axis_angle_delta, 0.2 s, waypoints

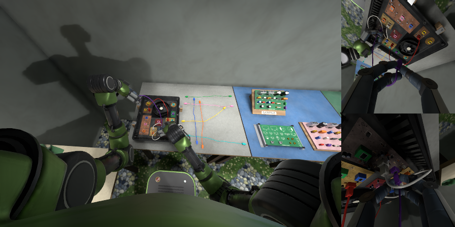R 419 96 59, 17 62 -77, -84 50 22, 0, tips 0 -11 147, 12 10 144, -12 -2 138. L 517 211 268, 15 -53 -84, 85 50 -17, 0, tips 0 10 146, 12 -10 144, -12 2 138. Base. Camera 101 6 802, 52 3 -85, 6 -100 0

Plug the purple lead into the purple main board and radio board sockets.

right position: 0.0 0.2 -0.4; rotation: -0.01 0.01 -1.00 4.4; thumb: 0.0 2.1 -1.0; index: 0.0 -2.5 -1.4; middle: 0.0 -0.3 -0.2
left position: -0.1 -0.1 0.0; rotation: 0.68 0.54 -0.49 0.3; thumb: 0.0 -2.0 -1.0; index: 0.0 2.3 -1.3; middle: 0.0 0.3 -0.2
base: 0.0 0.0 0.0
